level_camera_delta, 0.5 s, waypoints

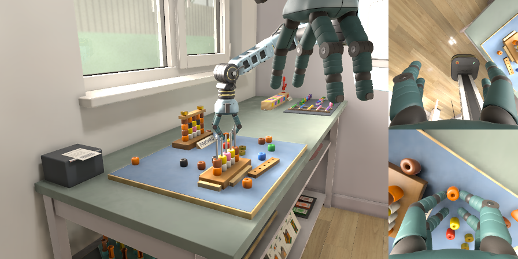R 106 301 1032, 0 100 0, 100 0 -3, 19, tips 19 -18 131, 19 18 131, -19 16 131, -19 -16 131. L 153 48 387, 0 100 0, -23 0 97, 112, tips 19 66 131, 19 -66 131, -19 -66 131, -19 66 131. Base. Camera 337, -1 26 97, 100 4 0

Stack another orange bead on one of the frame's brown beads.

R500479486500504500484t500507498i500489497m500493498r500507498 L500500500500500500500
